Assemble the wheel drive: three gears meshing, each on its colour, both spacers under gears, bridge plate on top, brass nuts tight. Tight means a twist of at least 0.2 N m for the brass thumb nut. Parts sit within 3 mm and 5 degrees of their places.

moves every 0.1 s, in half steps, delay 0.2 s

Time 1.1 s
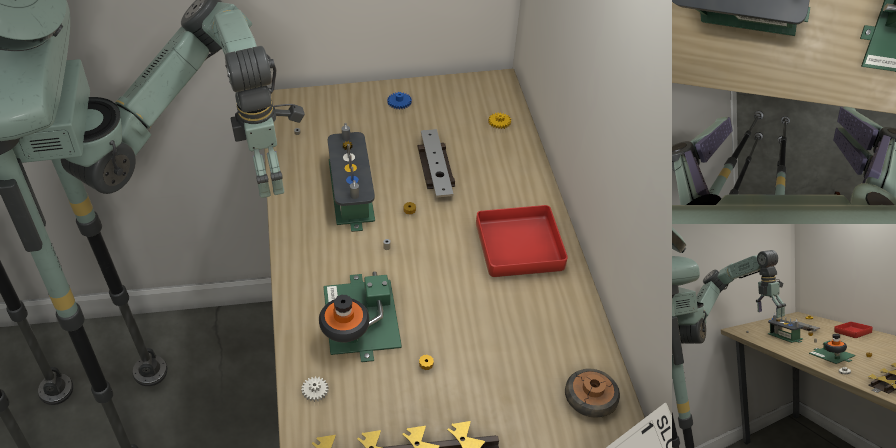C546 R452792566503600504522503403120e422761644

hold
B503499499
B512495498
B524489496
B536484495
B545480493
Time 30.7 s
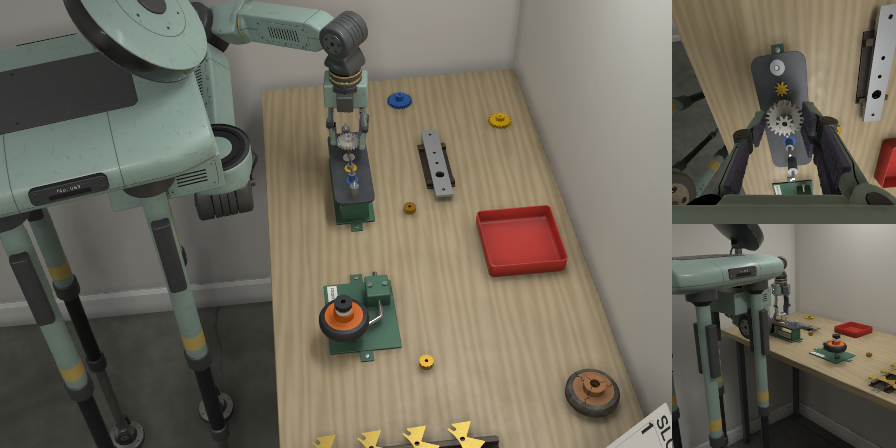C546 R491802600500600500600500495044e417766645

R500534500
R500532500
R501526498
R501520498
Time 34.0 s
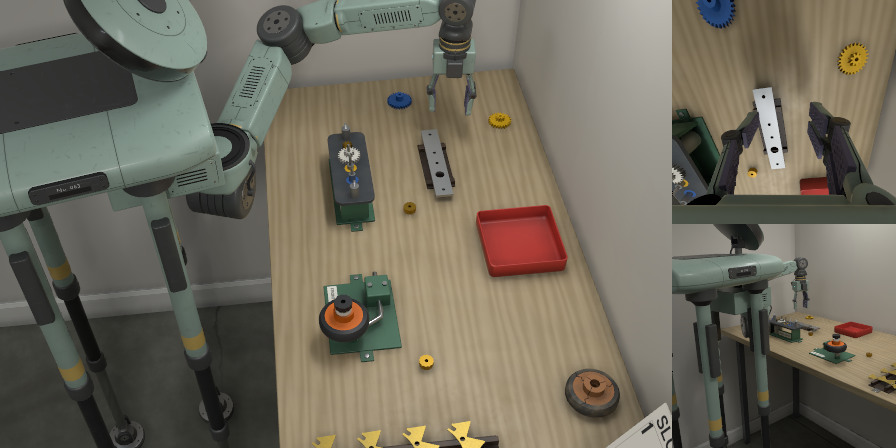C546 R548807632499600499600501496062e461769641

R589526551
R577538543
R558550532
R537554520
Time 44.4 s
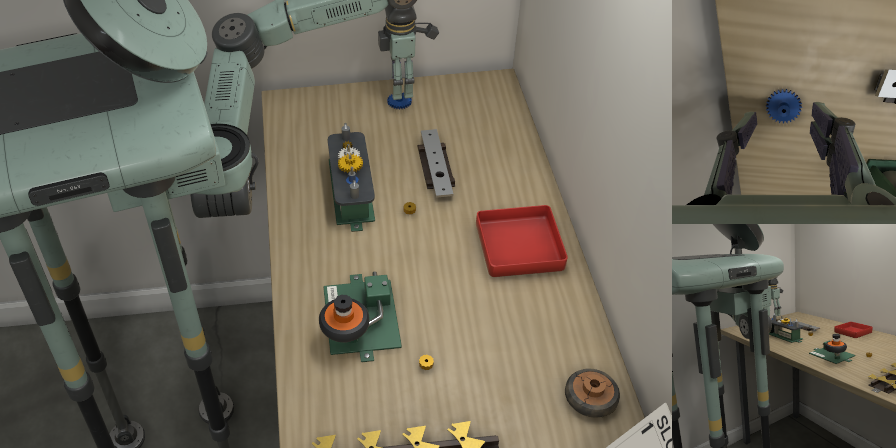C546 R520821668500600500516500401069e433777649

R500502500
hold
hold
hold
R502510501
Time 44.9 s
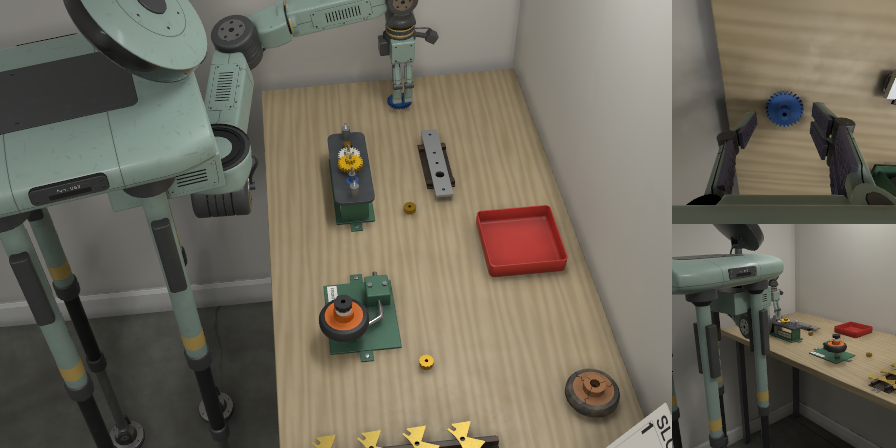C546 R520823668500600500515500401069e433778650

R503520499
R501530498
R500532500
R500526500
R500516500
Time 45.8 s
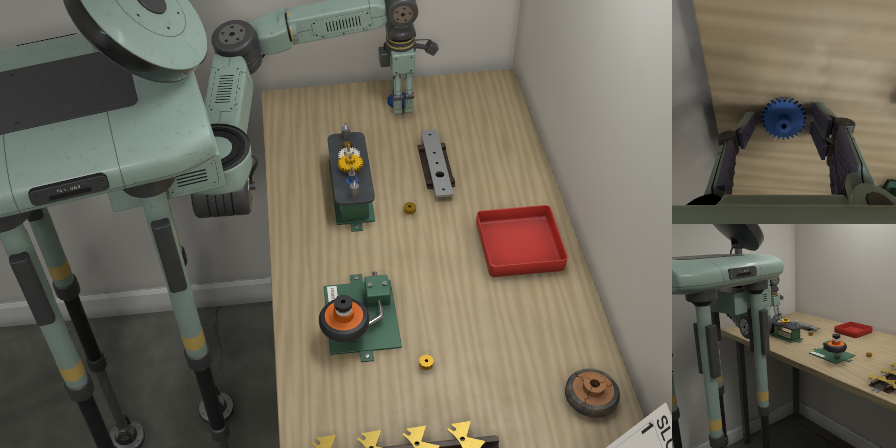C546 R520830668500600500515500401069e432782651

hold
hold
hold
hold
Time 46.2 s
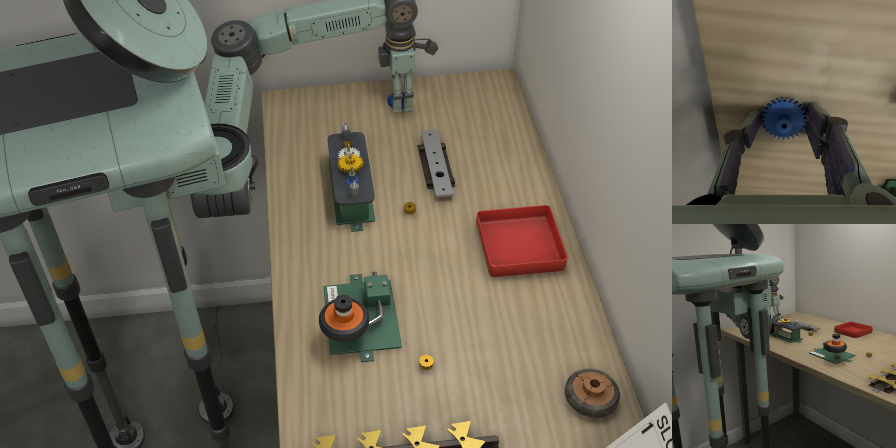C546 R520830668500600500515500401056e432782651

hold
hold
R500488500
R501472498
R498446495500504500500
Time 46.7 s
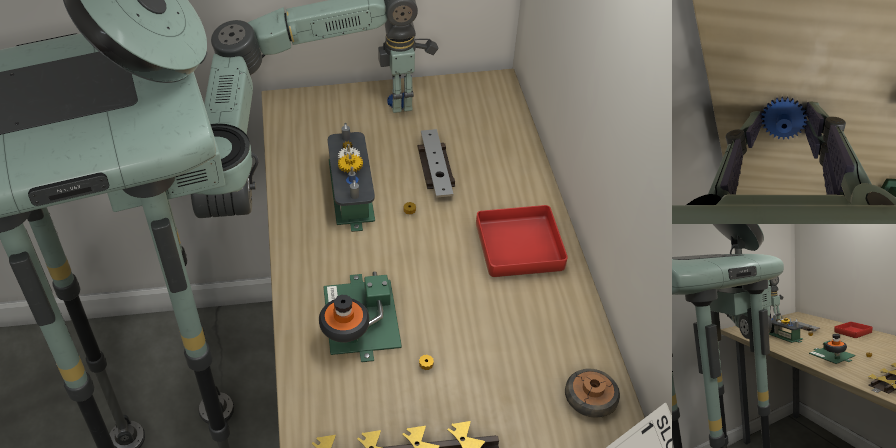C546 R520830668500600500515500401055e432782651

R495426487500508500500
R489416468500516500500
R484416450500526500500
R478432430499538502500
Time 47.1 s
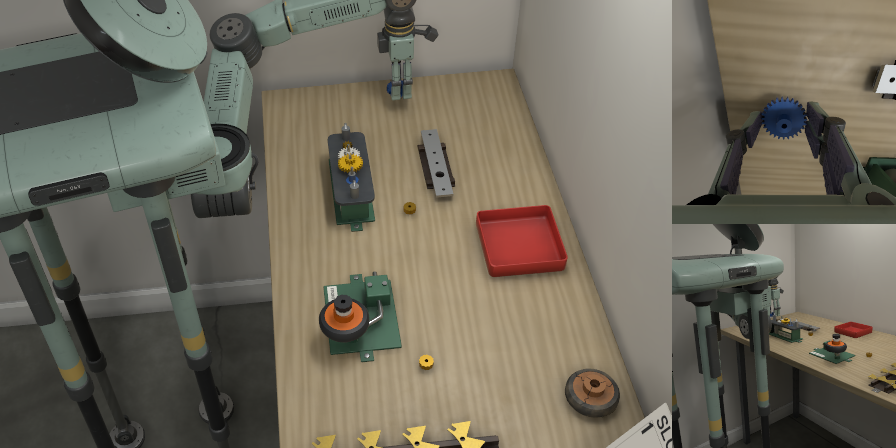C546 R519818665501600500511500401055e432777650

R473450416499546502500
R469464406499552502500
R468474403499552502500e470470488
R469478401499554502500e473468487
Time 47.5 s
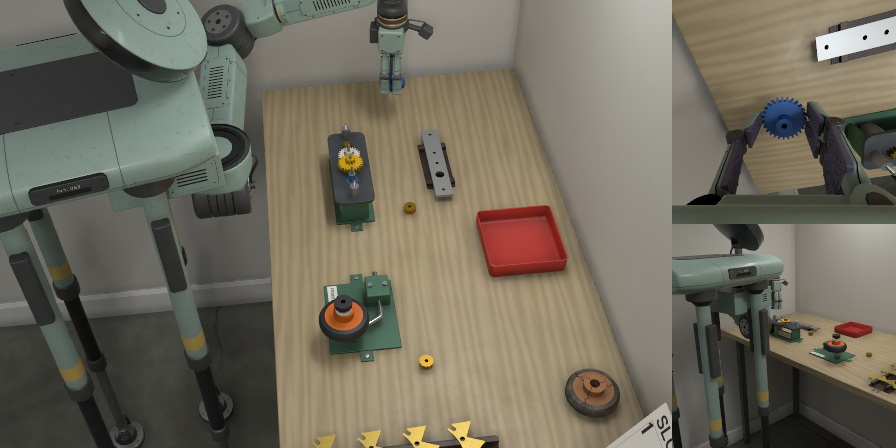C546 R514805650500600500482500402055e428770648

R467480400497554501500e481484493
R468480399497556501500
R468480399497554501500
R468480399497554501500
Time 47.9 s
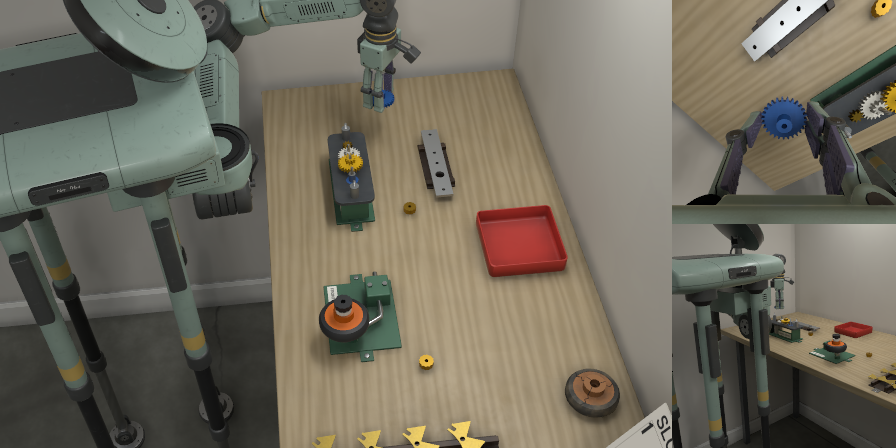C546 R507800629500600501446501416055e423765645

R467480400497554501500
R469480401497554501500
R468478399497556501500
R469480401499554502500
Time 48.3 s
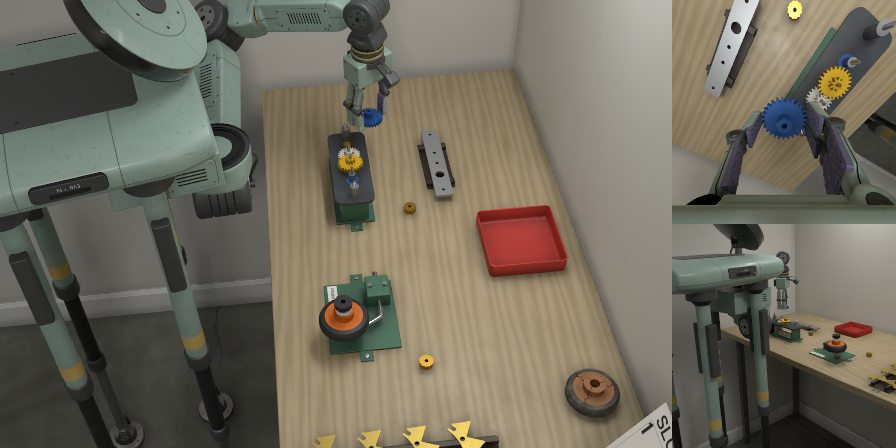C546 R501795608500600501418501443055e424765645

R470486408499550502500
R477506427497540501500
R484526446497528501500
R491538467497516501500
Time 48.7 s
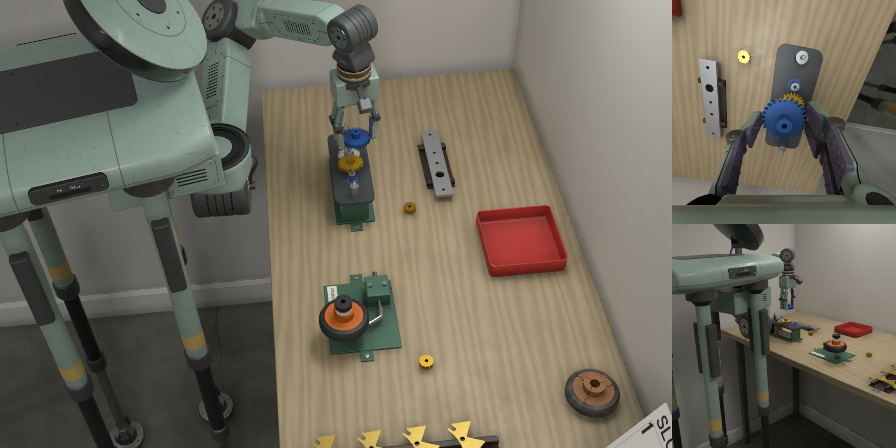C546 R494792589500600501403500477055e431763645

R496540485498508499500
R500530496
R500516500
Re496498498
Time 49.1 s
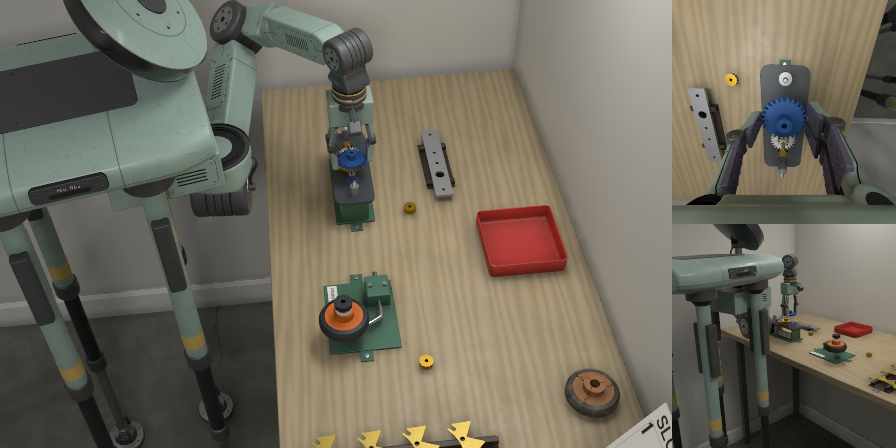C546 R492799583500600500401500488055e435767646

hold
hold
hold
hold
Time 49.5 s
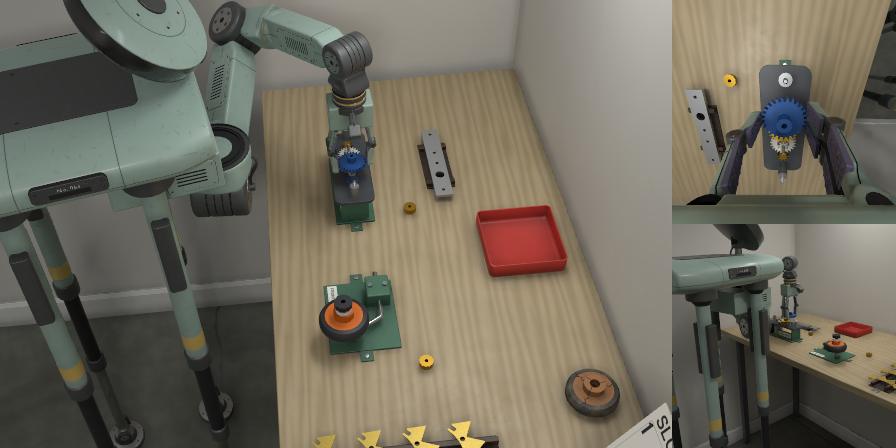C546 R493800583500600500401500488055e435767646

R500506500
R499514502
R499516502
R500514500
R500516500
R500518500
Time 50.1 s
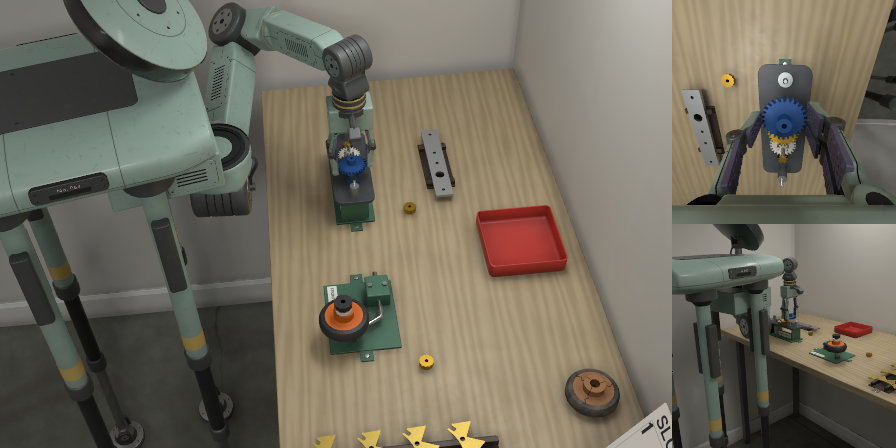C546 R492802583500600500401500488055e434769647

R500516500
R500514500
hold
hold
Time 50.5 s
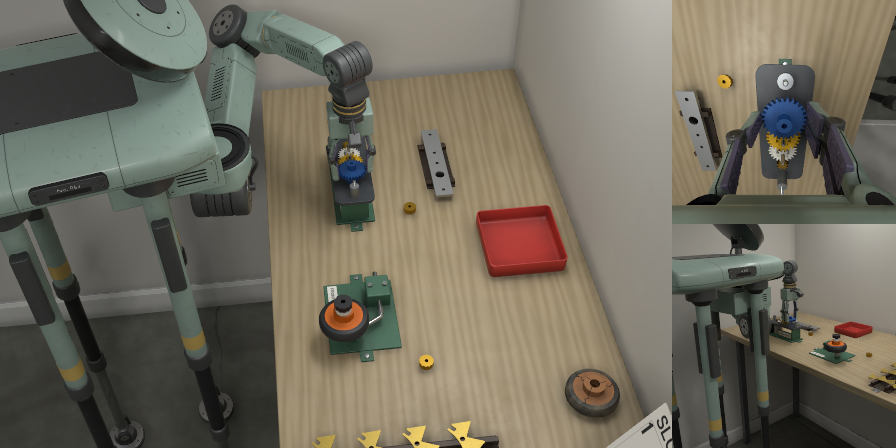C546 R492806583500600500401500488055e434770647

hold
R500500500500502500513
hold
hold
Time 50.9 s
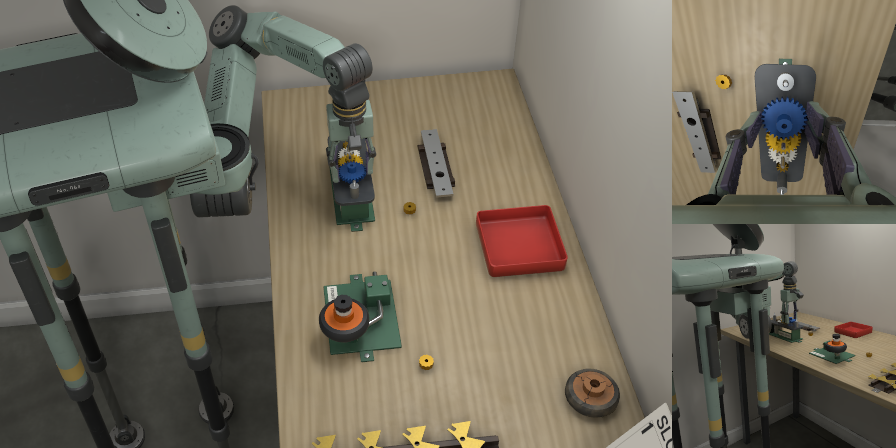C546 R492807583500600500401500488055e434771648

hold
hold
hold
R500494500
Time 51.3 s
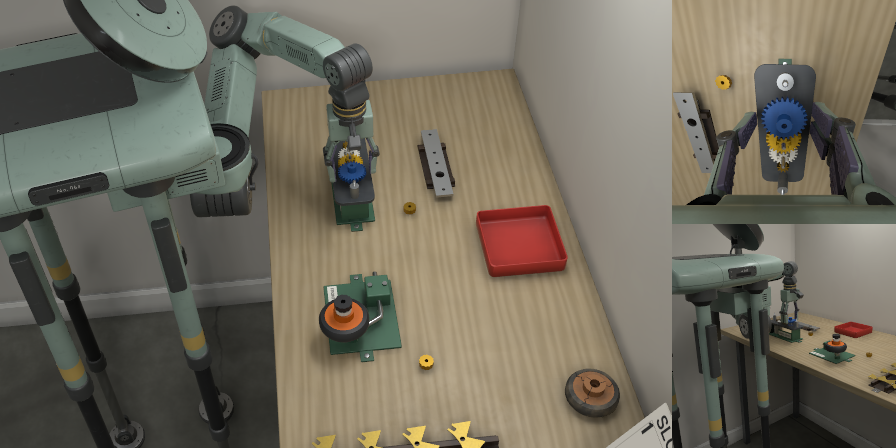C546 R492807583500600500401500489069e434771648

R500482500
R504464502
R507442503
R518440513
R534454523
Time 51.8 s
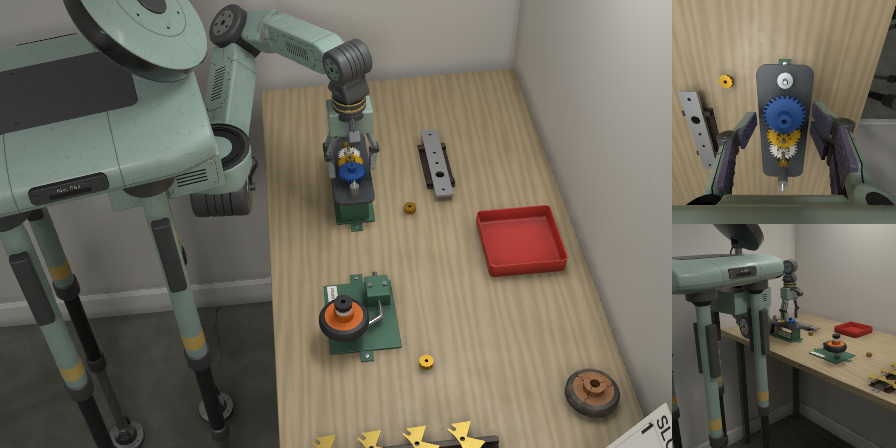C546 R493803583500600500401500489069e435769647

R551482533499500502481
R568510543e514488493
R575530551e508484493
R578538555e519500498
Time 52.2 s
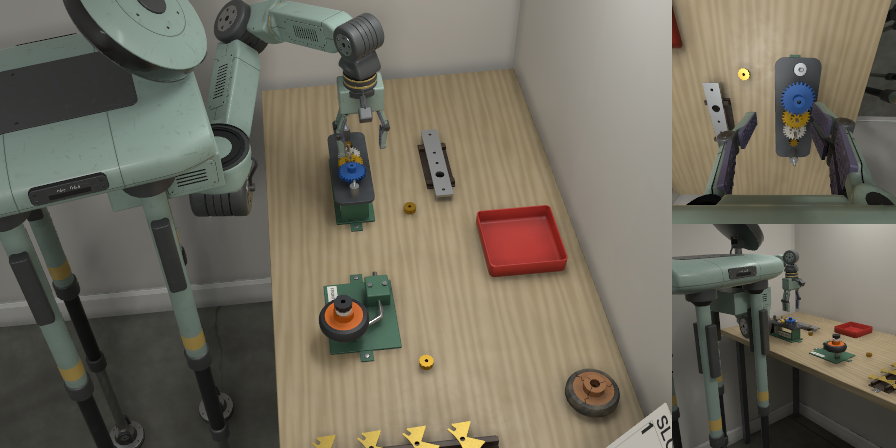C546 R499794587500600499401500489067e439766646

R581542554501502498500e534518503
R583544555
R581544554
R577546552
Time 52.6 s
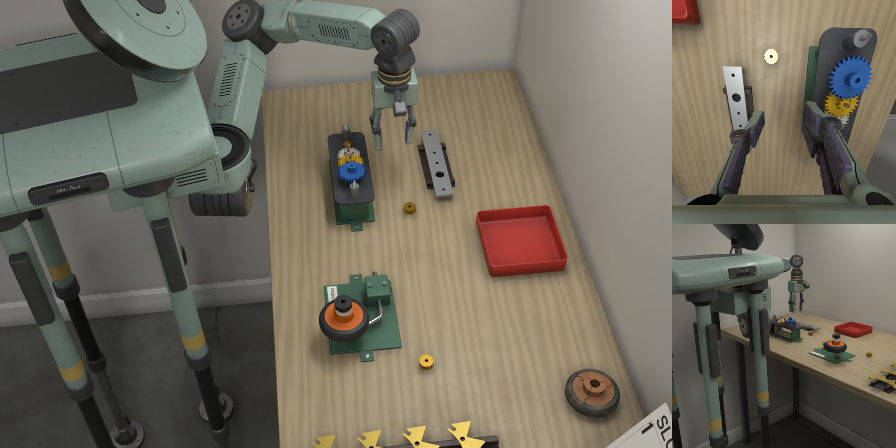C546 R516801598499600499401499489050e443766645

R571552547
R557564538504502497500
R537564524
R520556514
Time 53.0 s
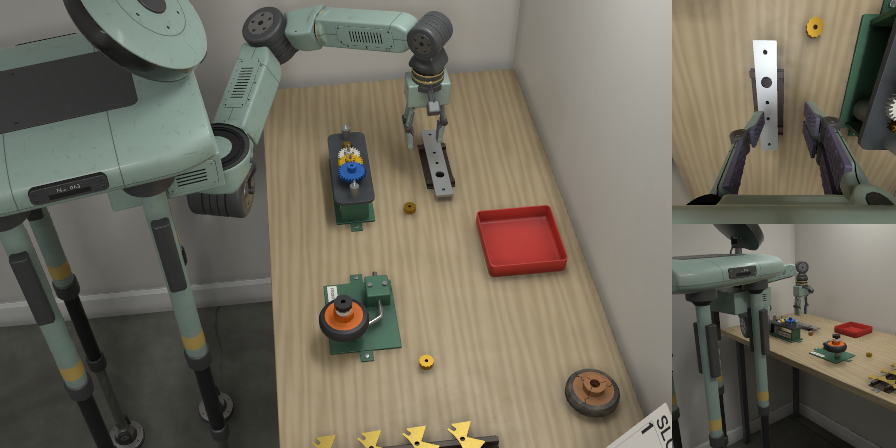C546 R532811609499600499401499490050e453772645

R507538503
R502522501
R500508500
hold
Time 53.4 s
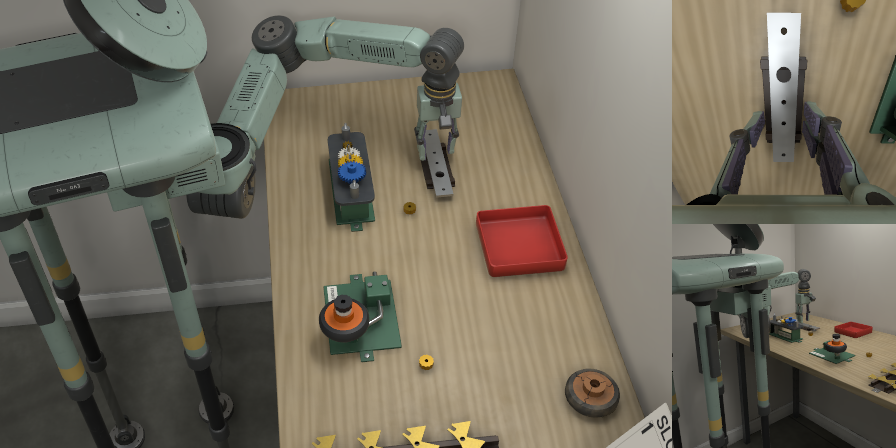C546 R537822613499600500400499491050e455777646

hold
hold
R500512500
R500524500
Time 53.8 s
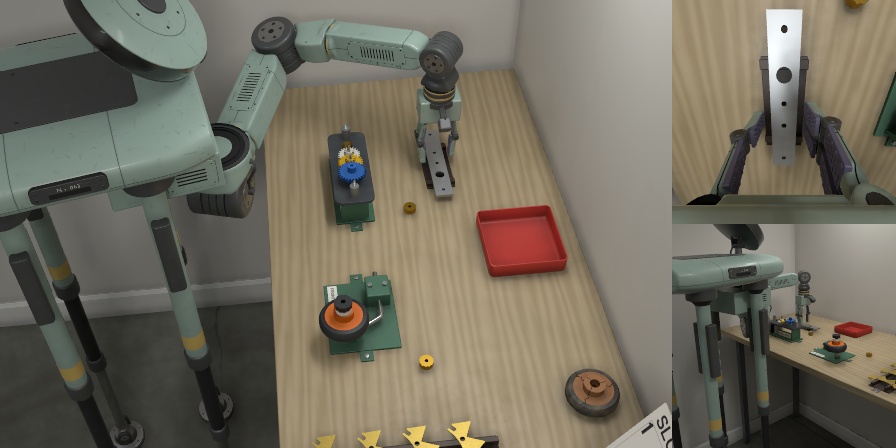C546 R537823613500600500400500491050e455778646

R500524500
R500518500498498499500
R500510500
R500504500500500500500
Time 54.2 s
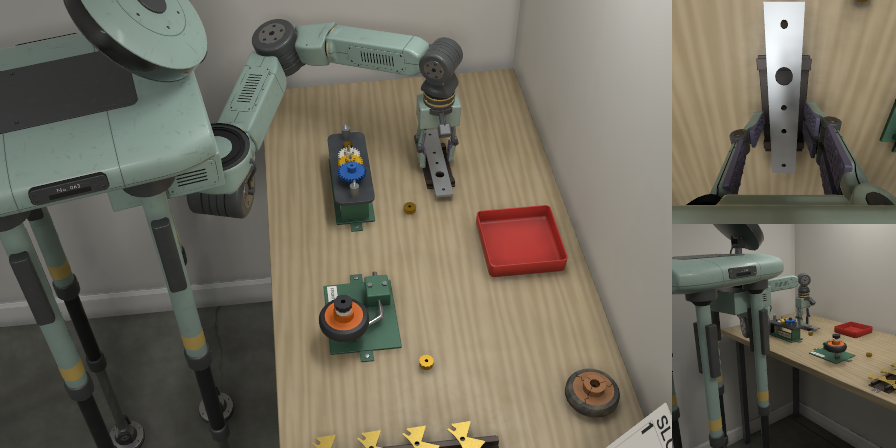C546 R537827613500600500400500490050e455780647

hold
R500498500500500500474
R500500500
hold
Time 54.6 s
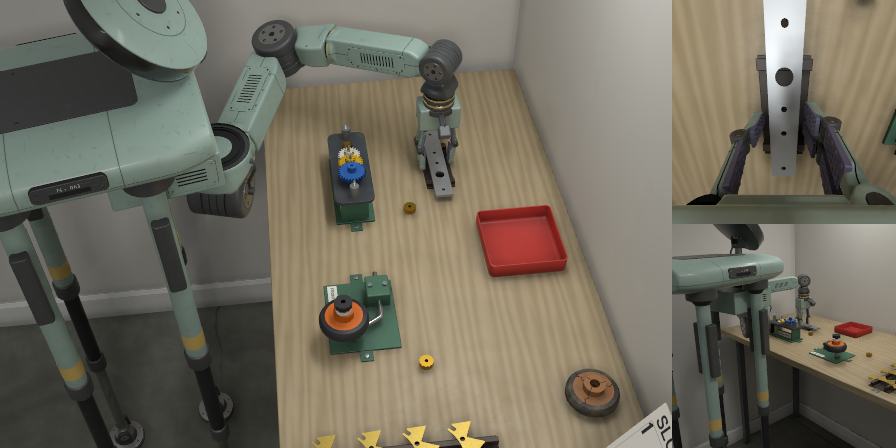C546 R537828612500600500400500490050e455780647

hold
hold
hold
hold
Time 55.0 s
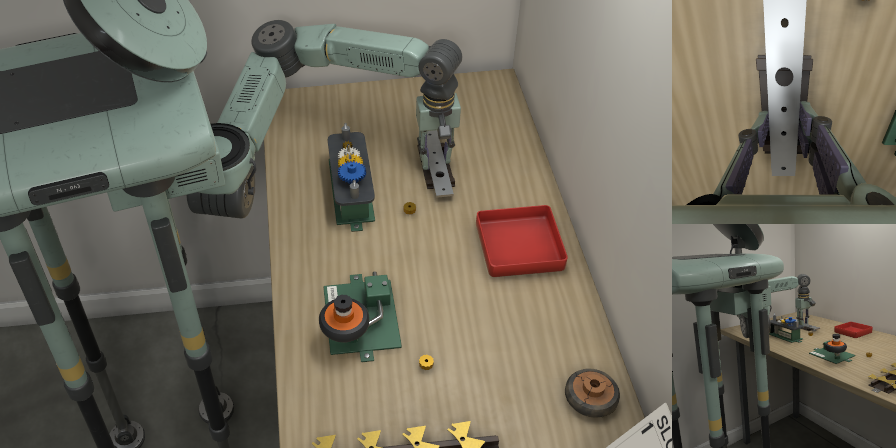C546 R537828613500600500401500490035e454780647

hold
R500488500
R500472500
R493446497
R483428494
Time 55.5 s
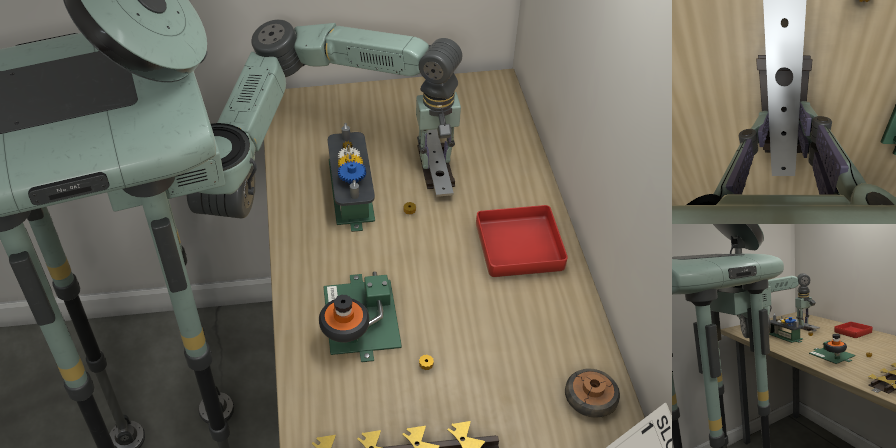C546 R537826613500600500401500490035e454780647

R459426485
R436434476
R419446470
R411454469
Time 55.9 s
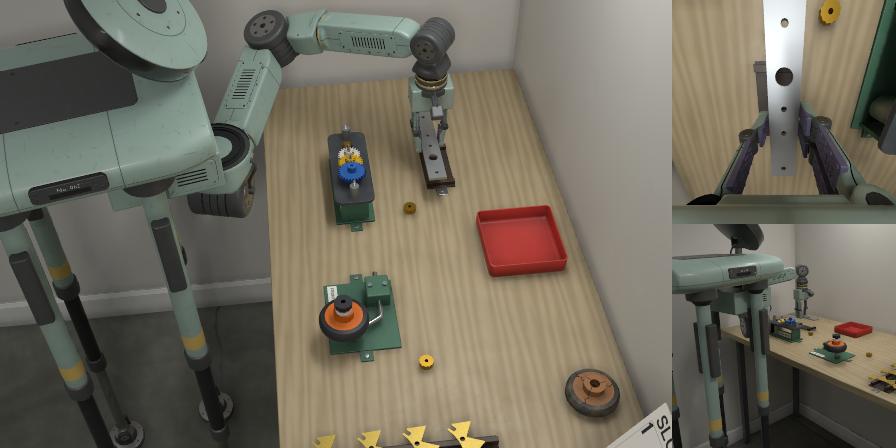C546 R531812610501600500401501490035e452773646

R407458467
R406458464
R406458464
R411462469
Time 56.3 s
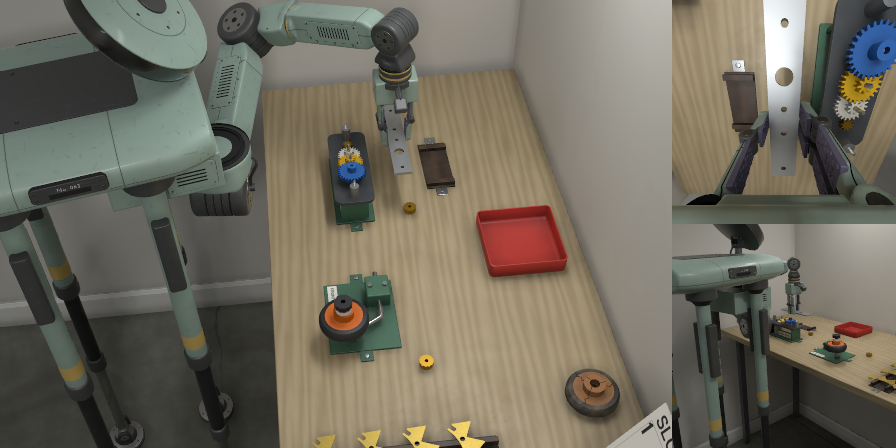C546 R512802603501600500401501490035e439769647

R424474473
R438488477
R462510486
R481526493
